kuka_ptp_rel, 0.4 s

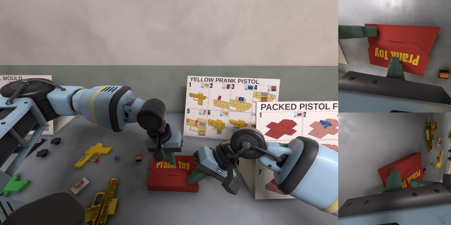R joints 117 15 -87 93 -70 66 -135, 442 87 844, -29 51 -81, -35 73 59, 0. L joints -44 128 76 121 93 -67 86, 473 173 847, 13 -24 -96, -28 92 -27, 0. Torso joints 309. Base. Camera 220 43 1232, 74 42 -53, 49 -87 0

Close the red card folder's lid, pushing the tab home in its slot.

R: PTP_REL {A1 1.19, A2 0.19, A3 0.83, A4 0.72, A5 0.59, A6 0.74, A7 0.99}
R: GRIP(0.1)
L: PTP_REL {A1 1.24, A2 -0.08, A3 0.23, A4 0.24, A5 1.15, A6 -0.65, A7 0.01}
L: GRIP(0.5)
